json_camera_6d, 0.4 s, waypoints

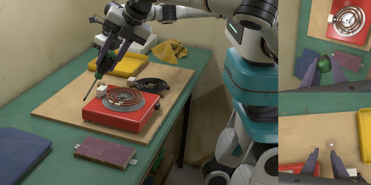R -148 -88 1467, -23 81 55, 57 -35 75, 37. L -100 -88 1090, -48 70 52, 88 42 23, 33. Base. Camera 714, 4 -89 -46
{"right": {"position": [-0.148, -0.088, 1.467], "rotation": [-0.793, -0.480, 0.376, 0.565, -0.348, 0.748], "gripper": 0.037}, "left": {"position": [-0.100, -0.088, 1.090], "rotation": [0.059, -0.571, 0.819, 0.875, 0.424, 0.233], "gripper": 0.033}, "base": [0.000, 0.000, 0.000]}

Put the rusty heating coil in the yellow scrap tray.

{"right": {"position": [-0.116, -0.066, 1.308], "rotation": [-0.724, -0.690, -0.012, 0.379, -0.412, 0.829], "gripper": 0.058}, "left": {"position": [-0.100, -0.088, 1.089], "rotation": [0.060, -0.575, 0.816, 0.872, 0.428, 0.237], "gripper": 0.000}, "base": [0.000, 0.000, 0.000]}
